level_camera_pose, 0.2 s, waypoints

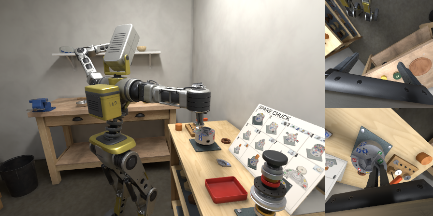R 215 365 933, 14 98 16, -77 0 64, 7. L -320 98 1385, 0 100 0, -78 0 62, 110. Base. Camera 509, -1 28 96, 100 3 0
R554591483514598516423500564007 L420525596500600500422500562110 B500500500

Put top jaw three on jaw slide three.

R553594483513598516422500562000
